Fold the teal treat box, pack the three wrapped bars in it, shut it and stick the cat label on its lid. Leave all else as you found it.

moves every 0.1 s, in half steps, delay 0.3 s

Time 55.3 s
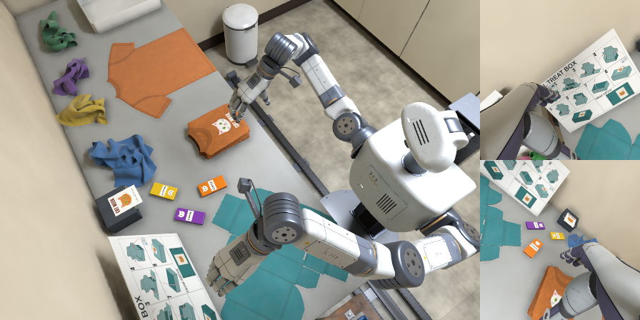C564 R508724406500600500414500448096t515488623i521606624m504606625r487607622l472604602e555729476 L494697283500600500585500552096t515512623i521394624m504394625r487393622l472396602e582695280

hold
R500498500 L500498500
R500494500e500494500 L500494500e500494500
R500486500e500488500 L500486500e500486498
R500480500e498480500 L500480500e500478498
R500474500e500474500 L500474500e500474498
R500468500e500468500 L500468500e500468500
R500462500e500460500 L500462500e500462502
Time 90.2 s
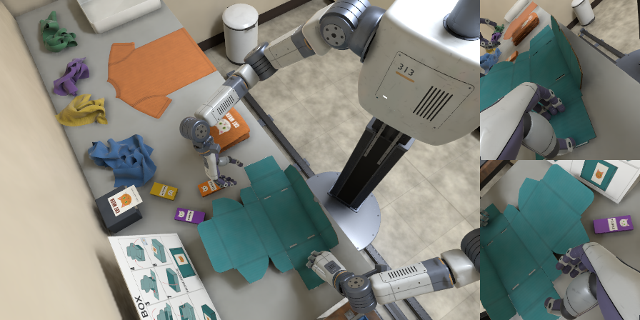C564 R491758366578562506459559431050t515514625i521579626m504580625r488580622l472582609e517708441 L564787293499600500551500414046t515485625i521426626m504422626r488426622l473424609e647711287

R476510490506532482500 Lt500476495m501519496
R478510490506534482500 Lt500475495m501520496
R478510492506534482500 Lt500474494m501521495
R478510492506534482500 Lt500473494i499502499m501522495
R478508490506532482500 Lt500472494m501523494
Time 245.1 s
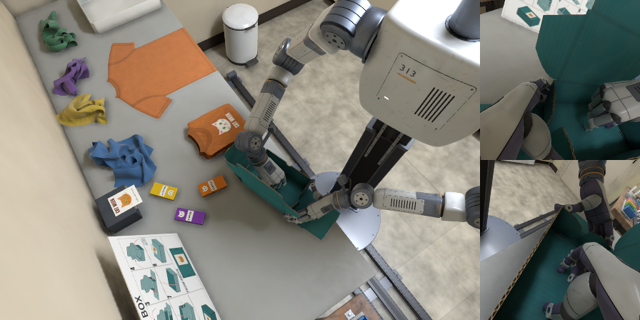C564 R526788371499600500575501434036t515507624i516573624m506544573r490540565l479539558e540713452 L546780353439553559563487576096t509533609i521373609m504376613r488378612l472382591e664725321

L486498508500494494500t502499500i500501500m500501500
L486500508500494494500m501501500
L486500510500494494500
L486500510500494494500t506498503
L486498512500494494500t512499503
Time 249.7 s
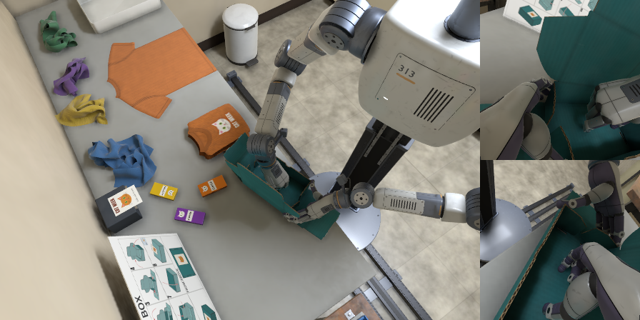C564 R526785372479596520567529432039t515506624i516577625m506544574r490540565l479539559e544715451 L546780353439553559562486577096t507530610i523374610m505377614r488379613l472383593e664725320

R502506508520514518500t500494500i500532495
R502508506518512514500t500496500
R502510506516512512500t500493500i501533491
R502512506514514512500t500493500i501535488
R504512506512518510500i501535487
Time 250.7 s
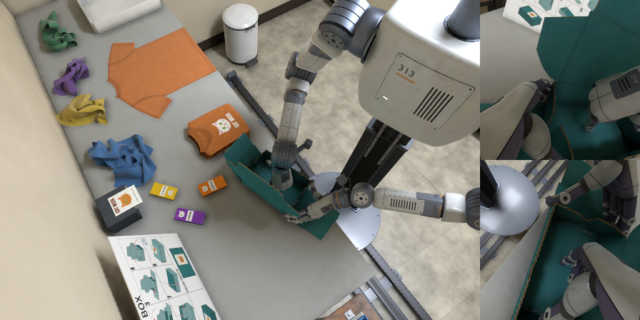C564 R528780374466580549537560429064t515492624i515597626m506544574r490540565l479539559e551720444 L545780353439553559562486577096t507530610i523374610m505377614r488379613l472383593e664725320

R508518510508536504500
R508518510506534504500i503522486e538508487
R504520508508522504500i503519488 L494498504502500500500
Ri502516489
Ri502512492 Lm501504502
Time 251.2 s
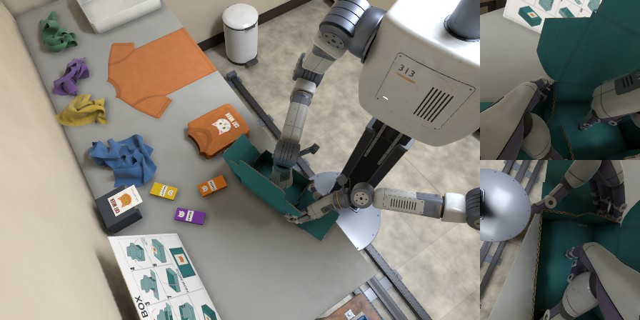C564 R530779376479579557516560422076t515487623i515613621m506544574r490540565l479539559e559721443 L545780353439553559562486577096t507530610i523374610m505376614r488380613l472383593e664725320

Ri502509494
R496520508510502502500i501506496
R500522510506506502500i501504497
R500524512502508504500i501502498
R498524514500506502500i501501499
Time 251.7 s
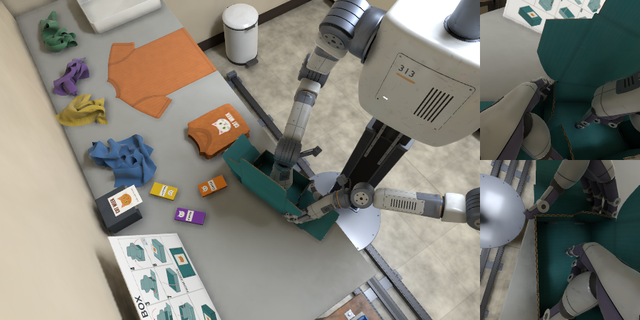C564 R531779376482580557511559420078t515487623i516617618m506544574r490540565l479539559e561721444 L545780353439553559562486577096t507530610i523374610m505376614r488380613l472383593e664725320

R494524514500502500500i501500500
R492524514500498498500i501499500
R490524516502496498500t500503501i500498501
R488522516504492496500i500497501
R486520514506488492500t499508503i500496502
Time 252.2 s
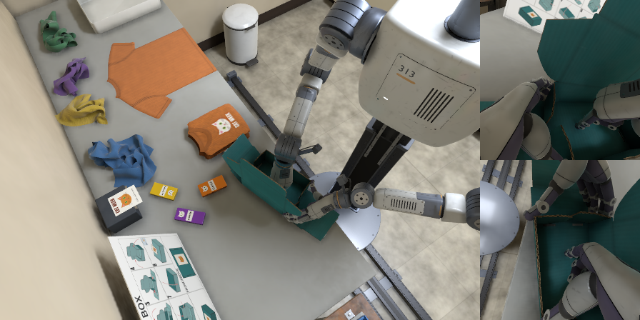C564 R532780376484585550509551415079t515484622i516613620m506544574r490540565l479539559e563719448 L546780353439553559562486577096t507530610i523374610m505376614r488380613l472383593e664725320

R482520512508486492500t498510503i501495502 Lm501503501
R482520510508486492500t497513504i502495502 L494500500t507498503i498502501m499501500l500501500
Rt496514505i502494503
Rt499508503i502493503 Lr500500501
Rt500498500i501493503 Lt505497502m500502501
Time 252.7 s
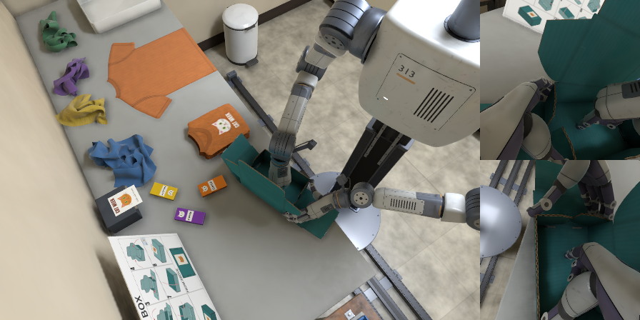C564 R530781376484587546520549415082t517481620i514611621m506544574r490540565l479539559e557719449 L545779353439553559562486577096t508530611i523375610m505378615r488380613l472383593e664725320

R496518514512500502500t500495499i501492503 Lt504497502
Ri501491503 Li500502502r500501500l499498498
R496518514514500500500i501490503 Lt503498502
R498516510520502496500t501498500i502490504 Li500503502
R502514508526506492500i502490504 Lt502498502m500502502r500501501l499498498
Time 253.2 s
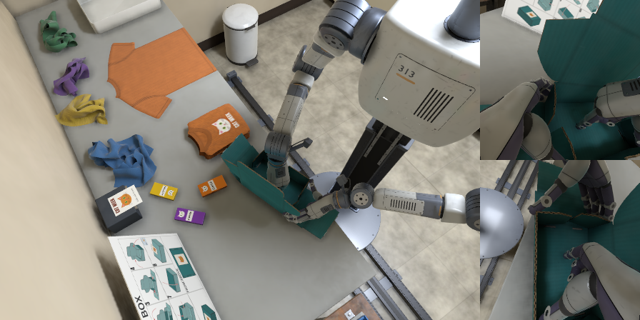C564 R529781376485588544523547415072t515490624i515610622m506544574r490540565l479539559e556718449 L545779353439553560563486576096t510530612i522375610m504378615r488380614l472387596e664725320

R504512506532514490500i502489504 Lt502497502i500504502m501503502l499498499
R506508506536520491500i503490503 Lt501497502i500504503m501504502r500502502l500499499
R508506506538520491500 Li500504503
R508504504534522493500i503499500 Lt504495503i499504503m499503502r500502501l500501501
R510502502520528496500i501506498 Lt504494503i500504503m499503502r500503501l500502501
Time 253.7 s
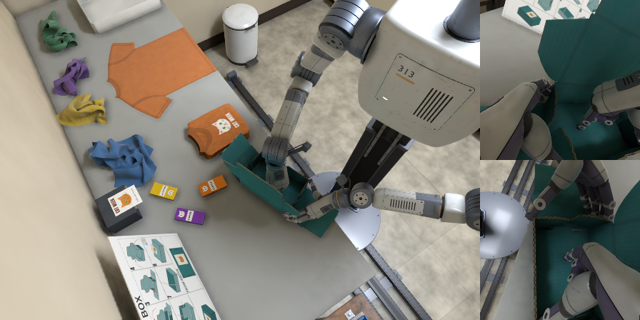C564 R530780375494583555521555419071t516487623i514602625m506544574r490540565l479539559e555722441 L545779353439552560563486577096t511528614i522376612m505380616r488382615l472387596e664725320

R514502504508534498500i500511497 Lt503493503i500505502m499503502r500503502l500502502
R516504506502536500500i500515496 Lt501493503i501505503m500503502r500503502l500502502
R516504504500534502500i500517495 Lt501493503i501505503m500503502
R510504502500522502500i500520494e512498506 Lt501493503i501505503m500503502r500502501l500502502
Ri500521493 Lt500492502i501507503m500504501r500502501l500502502
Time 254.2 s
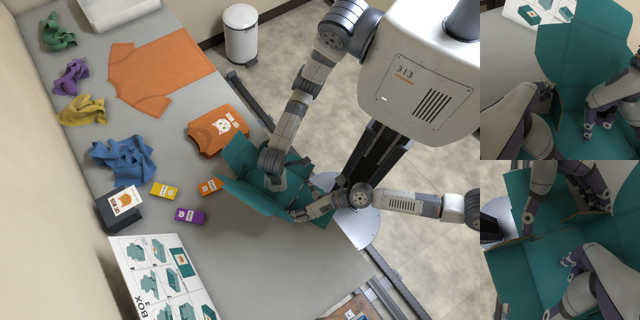C564 R533780376515573567505567426065t515488623i517591628m506544574r490540565l479539559e559725434 L545779353439553559562485577096t515520618i520382616m504385619r488386617l472388597e664725320

Ri501522492 Lt500492502i501508503m500504501r500503502l500503502
Ri501524491 Lt500494502i501507504
R500508500i501525490 Lt500500501i501505503m500501501
Ri501527489 Lt500503499r499502501l499500500
Ri501528488 Lt500505499m500501502r499503501l499500500
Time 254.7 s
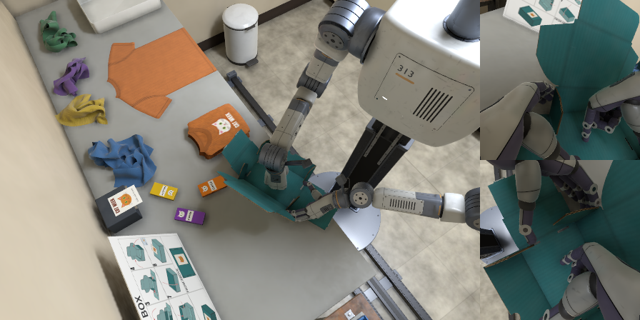C564 R535780376522574564495566425067t515488623i515595627m506544574r490540565l479539559e560724436 L545779353439553559562486577096t515508622i520386618m504390622r488389620l472393601e664725320

Ri501530487 Lt500506498i500502501r500503501
Ri501531485
Ri501533484 Lt500505499m500499500l500499500
Ri502534483 Lt500504499i501501501
Ri502534482
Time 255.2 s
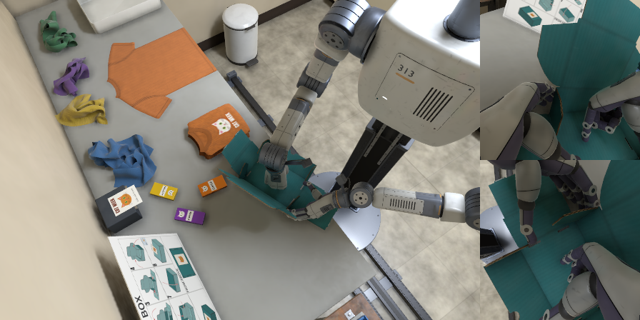C564 R535779376522574564495566425067t515488623i515596626m506544574r490540565l479539559e560724436 L545779353439553559562486577096t515512621i520387619m504392624r487393621l472397603e664725320

Ri502533482 Lt499503499
Ri502532482
hold
Lt500502499
Li500502501
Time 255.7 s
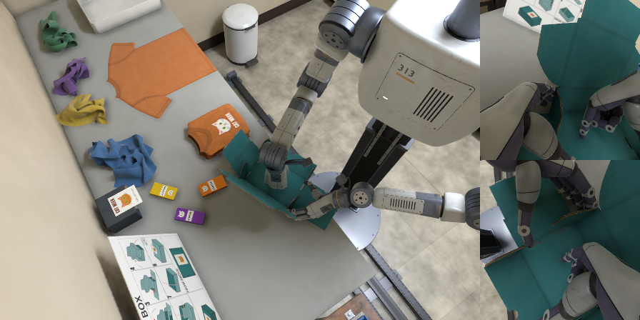C564 R535779376522575563495565424071t515488623i515603625m506544574r490540565l479539559e560724436 L545779353439553559562486577096t516516620i521385619m504391624r488393621l472396602e664725320

Ri501525484
Ri501523485 L496502498
Ri501521486 L496502488
Ri501520487 L498502478
Ri501517489 L506500470502500502500t500503498i501500499m500494496r500492496l500491494
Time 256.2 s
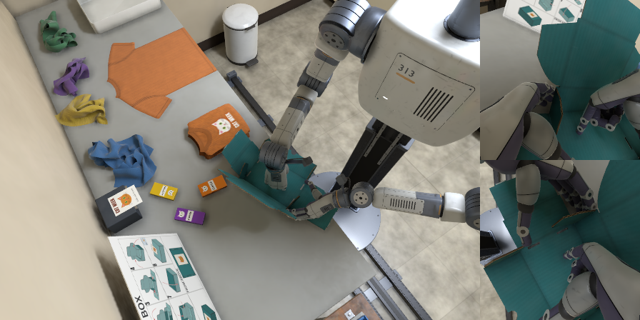C564 R535779375522576561495564423074t516488623i515610622m506544574r490540565l479539559e561724437 L545779353439553559562486577096t515517620i520385619m504391624r488393621l472396602e664725320

Ri500515490 L516496468504500504500t500500501i501503501m500497498r500494497l500494496
Ri499513491 L527490466506500508500t500499500
Ri499511493 L535486467508500512500t500498501
Ri499509494 L539484467510500514500
R498514508i498508495 L539484465512500514500
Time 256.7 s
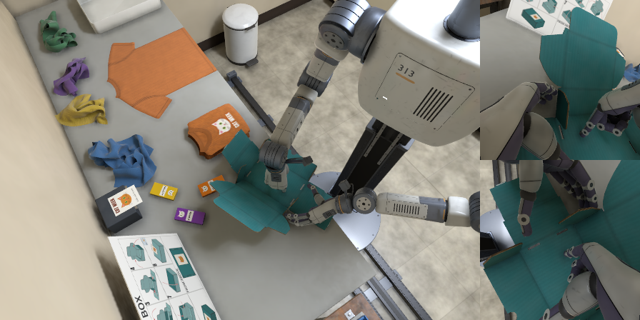C564 R535779375522577560495563422076t515487623i517614620m506544574r490540565l479539559e561724437 L548778347438550560563486577096t515520619i521387620m504387621r488387618l472390598e669724317

R498502508i498506496 L539484459510500512500
R496484510t500508502i498490504 L537486455508500510500
R488460514508498498500t500512501i499480506 L535486451506500508500
R484448516498492498500t499508501i500482505 L533486456506500506500
R486462510488482498500t499504500i500489501 L520492474
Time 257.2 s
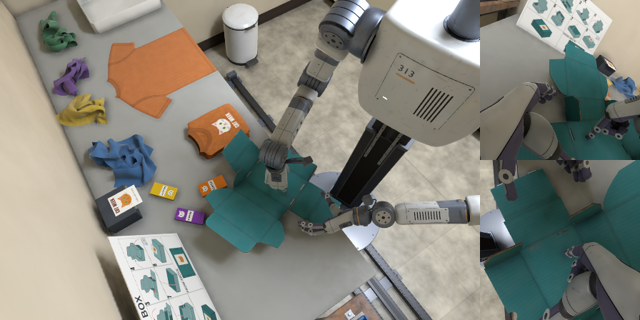C564 R536778376522575562495564423077t515488623i515616619m506544574r490540565l479539559e560724437 L558773337433537564564487575096t515518620i521389620m504388622r488387618l472391599e682721322

R488482500482474498500t500503500i500502499
R486496494480472498500 L498502500
R486502492478470498500i500500499
R488504492476470498500
R490504492476470498500i500497500
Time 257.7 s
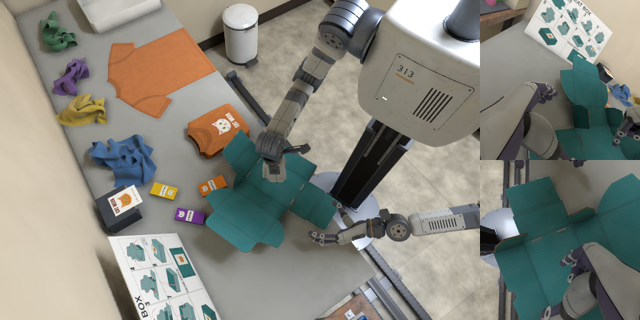C564 R532769377514580558508557418054t515500625i515595626m506544574r490540565l479539559e556722442 L564771330431532565565487575096t515518620i521389620m504388622r488387618l472391599e686719321

R492506492476470498500t500505500i500498500
R490506492478470498500t499500500i500499500e490492514
R488506490478470496500t500499500
R488506490476470496500t500498500
R488508490476472498500
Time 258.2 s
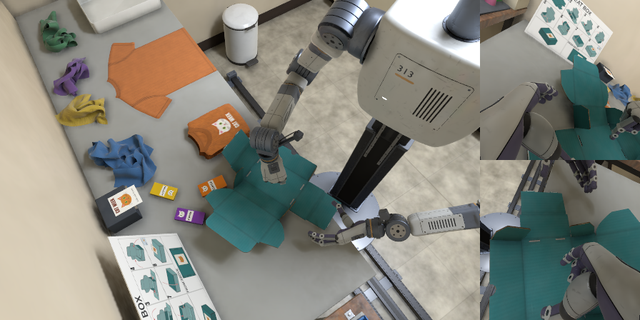C564 R528771374502591541533539414050t515503625i515592626m506544574r490540565l479539559e552719447 L563771330431532565565487575096t515518620i521389620m504388622r488387618l472391599e686719321

R488508492478472498500
R488506492476470498500
R488506492476470498500
R488508492476470498500
R486508492476470498500
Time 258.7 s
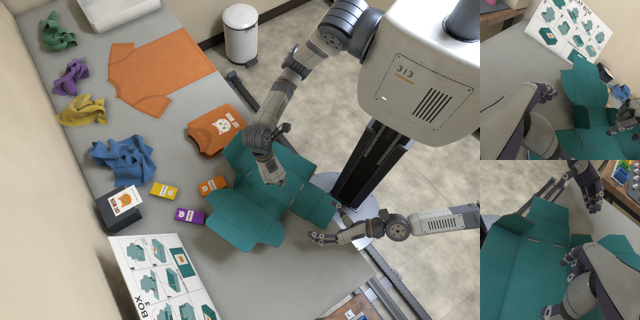C564 R525773371496598521557520420051t515501625i515592626m506544574r490540565l479539559e546716450 L563771330431532565565487575096t515518620i521389620m504388622r488387618l472391599e686719321

R486506492478470498500e484496496
R488506494480474498500
R494504496488486498500
hold
hold
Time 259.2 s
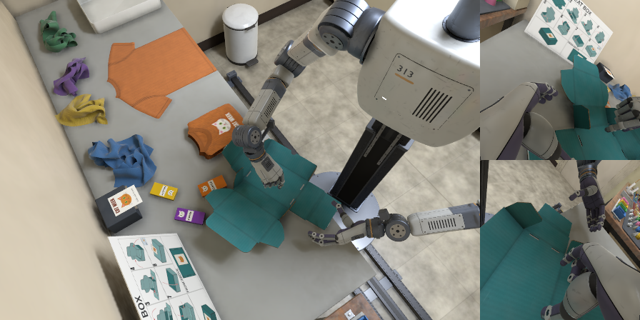C564 R521774368495600498578502437051t515501625i515592626m506544574r490540565l479539559e542715450 L563771330431532565565487575096t515518620i521389620m504388622r488387618l472391599e686718322

hold
R500500498 L500500498
R502500496 L500500496 B499499500
R502502494 L502500494 B499497500
R504500494 L506500494 B499496500
R504500492 L506500492 B498495500
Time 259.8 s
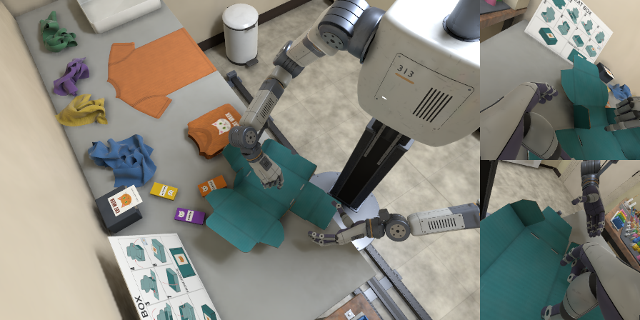C564 R521775367496600494580500440051t515501625i515592626m506544574r490540565l479539559e541715450 L563771330431532565565487575096t515518620i521389620m504388622r488387618l472391599e686718322

R508500488500498500500 L506500488 B497493500
R510500486 L508500486 B497492500
R510500486 L510500484 B497491500
R510500482 L510502482 B496491500
R512500478 L510502480 B496490500
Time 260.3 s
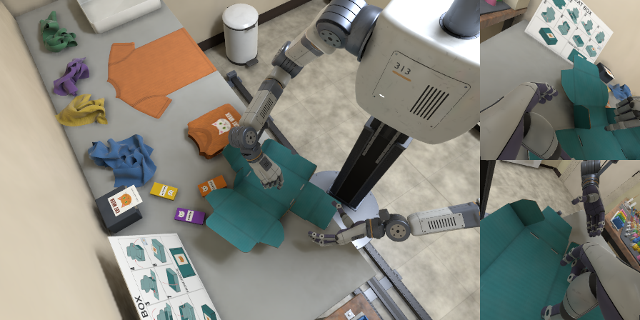C564 R521775367496600495580500441051t515501625i515592626m506544574r490540565l479539559e539716451 L563771330431532565565487575096t515518620i521389620m504388622r488387618l472391599e685718323

R514500478 L514500480e508494488 B496488500
R512502478 L514500476e510492486 B496487500
R514500476 L514500474e508492488 B495487500
R514500474 L514500474e508492490 B494486500
R518500474 L518500474e508492490 B495485500
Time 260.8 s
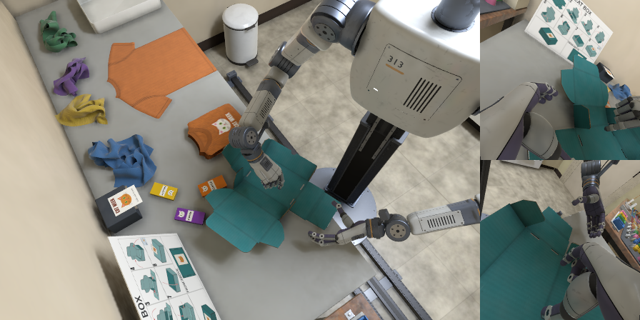C564 R521775367496600495580500441051t515501625i515592626m506544574r490540565l479539559e536718453 L564771330431532565565487575096t515518620i521389620m504388622r488387618l472391599e684716326

R516500474 L516500474e508492492 B495485500
R516500470 L514500470e508492492 B494485500
R516500470 L516502470e508492490 B494485500
R518500472 L518500472e508492490 B495485500
R518500472 L518500472e508492490 B495484500
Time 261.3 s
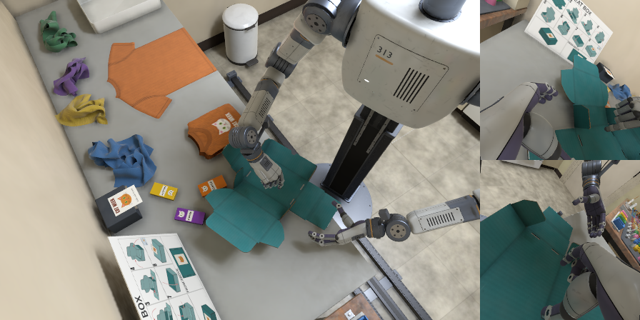C564 R521775367496600495580500441051t515501625i515592626m506544574r490540565l479539559e533720455 L563771330431532565565487575096t515518620i521389620m504388622r488387618l472391599e682714331

R518500470 L518500470 B494484501
R514500472 L516500472 B494485501
R516500472 L516500472 B495485500
R518500472 L516500472 B495485500
R516500472 L516500472 B494485500
